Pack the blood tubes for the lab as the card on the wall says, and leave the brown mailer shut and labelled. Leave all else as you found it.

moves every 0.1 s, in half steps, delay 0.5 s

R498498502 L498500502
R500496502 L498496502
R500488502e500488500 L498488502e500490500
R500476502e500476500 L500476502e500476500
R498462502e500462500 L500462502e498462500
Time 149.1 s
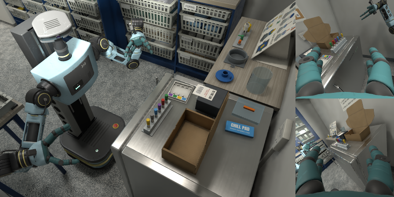C550 R419675344591512539531542415112t519434631i519566631m481566631r481434631e349732360 L477681477505518402405532501112t519566631i519434631m481434631r481566631e459745540

R498448502e500450500 L500450502e500450500
R498436502e500440496 L498436502e506440500
R498430502e500436494 L498432502e508434503
R498434502e500438496 L498436502e506438502
R498440502e500442498 L500440502e502442500
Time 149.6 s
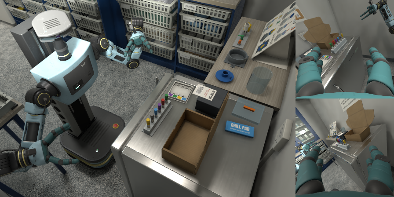C550 R420672344591512539531542415112t519434631i519566631m481566631r481434631e349729360 L477678477505519402405532501112t519566631i519434631m481434631r481566631e459742540

R500442502e500444500 L500442502e500444500
R500442502e500444500 L500442502e500444500
R500440502e500442500 L498442502e500444500
R498444502e500444500 L498444502e498446500
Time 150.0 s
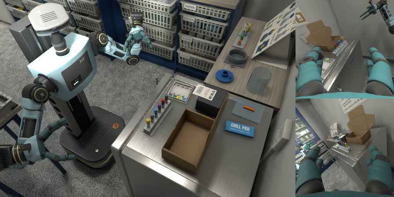C550 R419663344591512539531542415112t519434631i519566631m481566631r481434631e349719360 L477669477505519402405532501112t519566631i519434631m481434631r481566631e460732541

R498444502e500444500 L498444502e498444500
R498444502e500444500 L500444502e498444500
R498442502e500444500 L500442502e500444500
R498442504e500444500 L500444502e500444498
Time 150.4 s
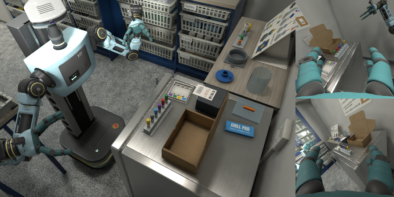C550 R420653344591512539531542415112t519434631i519566631m481566631r481434631e349710360 L477658477505519402405532501112t519566631i519434631m481434631r481566631e460723541

R498444504e500446500 L498444502e498446498
R500440504e500442500 L498442502e500444500
R500442502e500444500 L498442504e498444500
R500442502e500442500 L498442504e500444500
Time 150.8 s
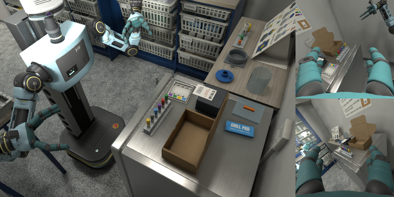C550 R419645344591512539531542415112t519434631i519566631m481566631r481434631e349701360 L477651477505519402405532501112t519566631i519434631m481434631r481566631e460713541

R498444502e500444500 L498444504e498446500
R498448502e502448502 L498450502e494450498
R498458502e502456506 L500460502e488458497
R498472502 L500474502e490472497
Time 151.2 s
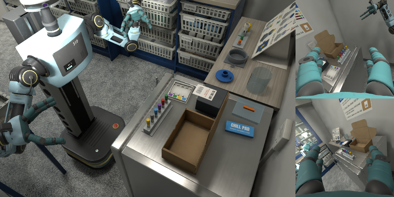C550 R419636344591512539531542415112t519434631i519566631m481566631r481434631e348692360 L477641477505519402405532501112t519566631i519434631m481434631r481566631e460704541

hold
L498494502
hold
hold
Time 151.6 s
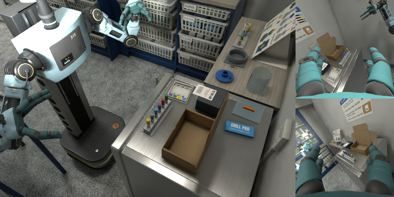C550 R419627344591512539531542415112t519434631i519566631m481566631r481434631e349683360 L477633477505519402405532501112t519566631i519434631m481434631r481566631e459696540

hold
hold
B505504497
B515510491
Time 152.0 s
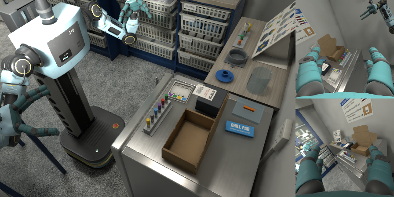C550 R419625344591512539531542415112t519434631i519566631m481566631r481434631e349682360 L478631477505519402405532501112t519566631i519434631m481434631r481566631e459694540

B528518484
R512500503 B538525478
B546531473
B552535469
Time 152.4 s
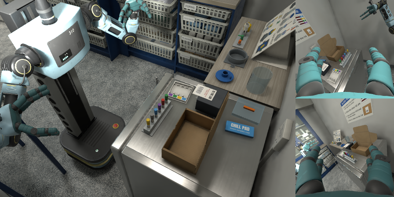C550 R419625344592511539531542415112t519434631i519566631m481566631r481434631e349681361 L477630477505519402405532501112t519566631i519434631m481434631r481566631e459694540

B555536468
B554535469
B549532471
B542528475
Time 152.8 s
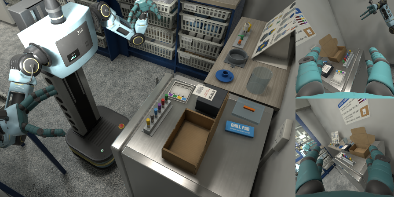C550 R429625343594512533526542413112t519434631i519566631m481566631r481434631e359681363 L495630472499519402405532507112t519566631i519434631m481434631r481566631e480694536

B533522480
B522515487
B510507494
hold
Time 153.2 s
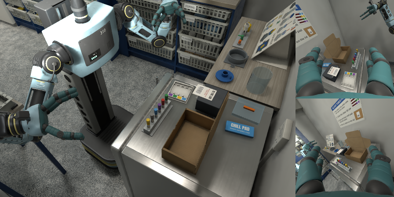C550 R444625339596512525518542411112t519434631i519566631m481566631r481434631e375681366 L521631462490519402406532515112t519566631i519434631m481434631r481566631e511694527

hold
hold
hold
hold
